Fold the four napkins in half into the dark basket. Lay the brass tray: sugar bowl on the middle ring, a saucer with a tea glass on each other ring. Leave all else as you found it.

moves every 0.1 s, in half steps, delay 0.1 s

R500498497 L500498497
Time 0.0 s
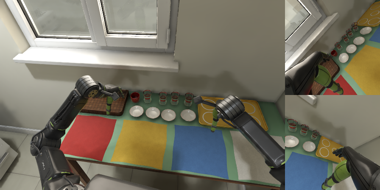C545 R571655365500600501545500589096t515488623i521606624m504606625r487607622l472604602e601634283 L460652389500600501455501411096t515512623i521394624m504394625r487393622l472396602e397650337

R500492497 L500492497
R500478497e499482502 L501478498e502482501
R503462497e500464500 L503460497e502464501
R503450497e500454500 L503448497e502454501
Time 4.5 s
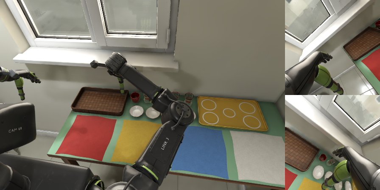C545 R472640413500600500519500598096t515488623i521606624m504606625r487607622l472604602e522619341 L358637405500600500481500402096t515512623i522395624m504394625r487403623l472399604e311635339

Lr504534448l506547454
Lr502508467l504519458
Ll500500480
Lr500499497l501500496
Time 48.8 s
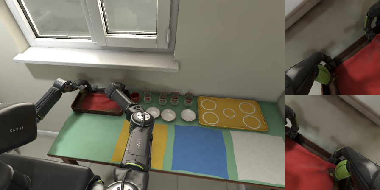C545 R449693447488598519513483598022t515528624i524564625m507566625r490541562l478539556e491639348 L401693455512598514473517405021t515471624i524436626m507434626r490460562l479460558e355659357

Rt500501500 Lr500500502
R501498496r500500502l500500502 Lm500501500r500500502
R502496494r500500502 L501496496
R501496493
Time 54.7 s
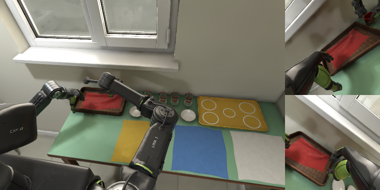C545 R450665422490599507510495599023t515528624i523566625m506566625r490540566l479539559e512628346 L399681417499600493481493402084t515503624i524404626m506404625r490460565l478461559e340660350

L501530487
L499530489
L499526492
L500526494
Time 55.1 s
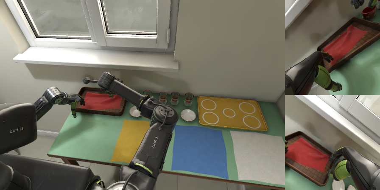C545 R450665422490599507510495599023t515528624i523566625m506566625r490540566l479539559e512628346 L399688414499600493482493402084t515503624i524404626m506404625r490460565l478461559e339663347

L500524497
L500524497
L503520497
L503516497
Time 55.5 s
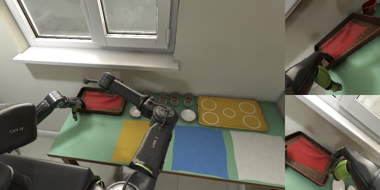C545 R450665422490599507510495599023t515528624i523566625m506566625r490540566l479539559e512628346 L398694414499600493482493402084t515503624i524404626m506404625r490460565l478461559e338665345

L503514497
L501510498
hold
hold
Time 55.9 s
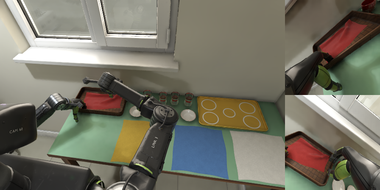C545 R450665422490599507510494599023t515528624i523566625m506566625r490540566l479539559e512628346 L399697414499600494482494402083t515503624i524404626m506405625r490460565l478461559e338666344

L500506500m500498501
L502506504
L502506507
L502506510m500496501
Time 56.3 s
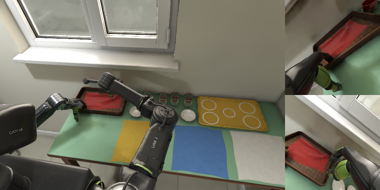C545 R450665422490599507510494599023t515528624i523566625m506566625r490540566l479539559e512628346 L399697415499600494482494402082t515503624i524404626m506407625r490460565l478461559e339666344

R501498498 L501506511m500495501
L501506511
L501506508m500494501
L502506507
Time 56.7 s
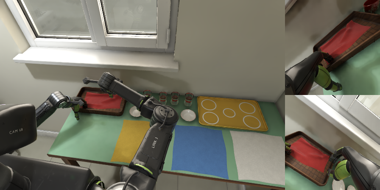C545 R450665422490599507510494599023t515528624i523566625m506566625r490540566l479539559e512628346 L399697418499600494481494402082t515503624i524404626m506406625r490460565l478461559e340665345

Lm500494501
Lm500494501
hold
Lm500494501
hold
L500508500
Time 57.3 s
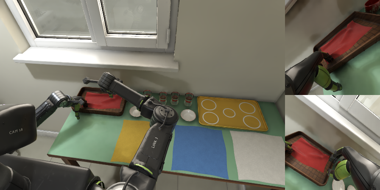C545 R450665422490599507510494599023t515528624i523566625m506566625r490540566l479539559e512628346 L399697419499600495482494402084t515503624i524404626m506404626r490460565l478461559e341665346

L499508504
L501508508
L502508510m499496500
L502508510
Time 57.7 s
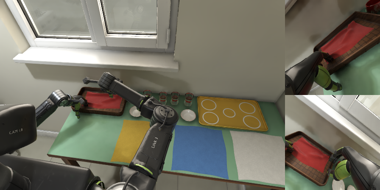C545 R450665422490599507510494599023t515528624i523566625m506566625r490540566l479539559e512628346 L400697421499600495482495402084t515503624i524404626m507403626r490460565l478461559e342665347

L501508508
L501508508
L500508506
hold
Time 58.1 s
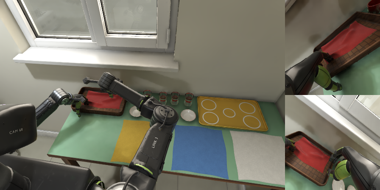C545 R450665422490599507510494599023t515528624i523566625m506566625r490540566l479539559e512628346 L400697423499600495481495402084t515503624i524404626m506403625r490460565l478461559e343665348

hold
Lm500496500
hold
L500506497
L500496497m501497501
L500486497
L498474499
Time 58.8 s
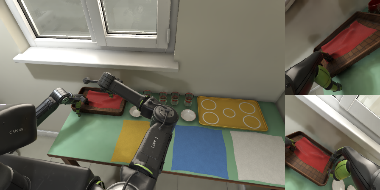C545 R450665422490599507510495599023t515528624i523566625m506566625r490540566l479539559e512628346 L400696423499600494482493402085t515503624i524404625m506401625r490460565l478461559e344664349

L500464497m500502500
L501458496m500503500
L501456496501502498500m500503500
L501456496504504495500e489482506
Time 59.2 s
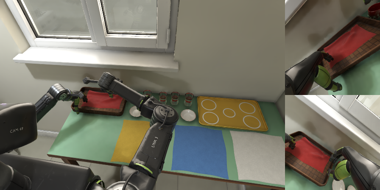C545 R450665422490599507510494599023t515528624i523566625m506566625r490540566l479539559e512628346 L400689423499600493481493402084t515503624i524404625m507402626r490460565l478461559e343662350

L498458493504506493500
L496460489505506491500
L496464486504506493500
L499470486502504494500
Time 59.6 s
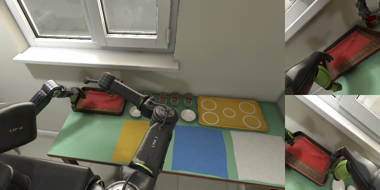C545 R450665422490599507510495599023t515528624i523566625m506566625r490540566l479539559e512628346 L399681422504600497477498403084t515503624i524404625m507403626r490460565l478461559e340659350

L499476489504504495500
L499486492
hold
hold
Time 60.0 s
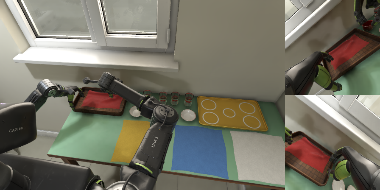C545 R450665422490599507510495599023t515528624i523566625m506566625r490540566l479539559e512628346 L399677420507600498475500403084t515503624i524404625m507403626r490460565l478461559e337659349

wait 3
L501498498
hold
hold
L501498508t500493500i500506500m500505499
L503498518t500487500i500512500m500511499
L504498525t500487500i500511500m500512500
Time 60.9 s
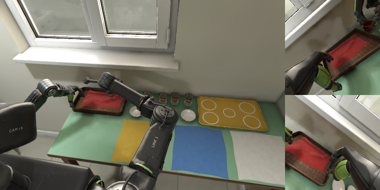C545 R450665422490599507510494599023t515528624i523566625m506566625r490540566l479539559e512628346 L399677421506600498475500403081t515501624i524405626m507405626r490460565l478461559e338658350

L505500528t500488500i500511500m500512500
L505500531t500489500i500512500m500512500
L505502531502500501500t500490500i500512500m500512500
L504504532t500491500i500505500m500510500
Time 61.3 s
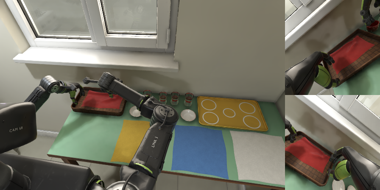C545 R450665422490599507510495599023t515528624i523566625m506566625r490540566l479539559e512628346 L400678428506600498475500403050t515485624i524421626m507420625r490460565l478461559e341657353

L505506534503500500500t500498500i500505500m500505500
L504508532t500498500m500503500
L505508531502500501500
L506510527t500493499i499504499m500504499r500500499l501500499
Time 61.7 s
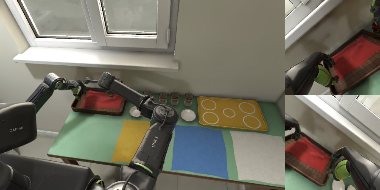C545 R450665422490599507510494599023t515528624i523566625m506566625r490540566l479539559e512628346 L400679435506600499475500403035t515479624i524429626m507429625r490460565l478461559e345656356

L506510524t500498500i500502500m500501500r500500501l501500500
L504514522503500500500i500499500m500499500
L504516520i500498500l500500501
L505518515i500499500
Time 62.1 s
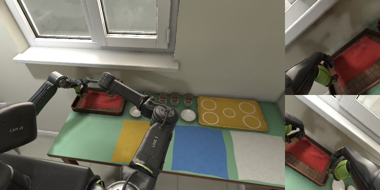C545 R450665422490599507510494599023t515528624i523566625m506566625r490540566l479539559e512628346 L401682442506600499474501403029t515475624i524431625m507431625r490460566l479461559e349655358

L505520512
L502518510
L502514507
hold
